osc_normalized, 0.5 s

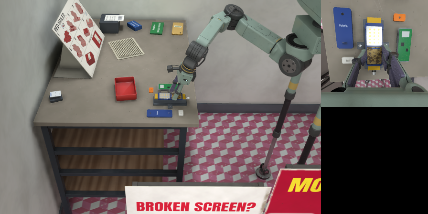R 764 -12 53, 29 -13 -95, -14 -99 9, 40. Base. Camera 1027 1230 1034, -12 -76 -64, -99 14 1

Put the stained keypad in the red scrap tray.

[0.069, -0.032, 0.111, 0.000, 0.000, 0.000, 0.36, 0.000, 0.000, 0.000]
